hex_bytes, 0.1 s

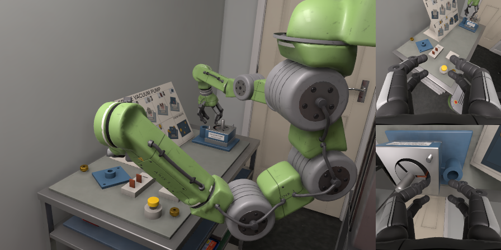R 145 526 1453, 25 95 20, -89 14 44, 40, tips 19 -28 147, 18 28 147, -18 28 146, -18 -28 147. L -118 342 716, -6 56 83, 99 -5 10, 43, tips 18 30 146, 18 -30 147, -18 -30 147, -18 30 147. Base. Camera 644, 2 36 93, 100 -5 0

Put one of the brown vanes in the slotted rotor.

80B80181F800800800AE9800800800800800800800800800800800800800800800800800800A77800800800800800800800800800800800800800800800
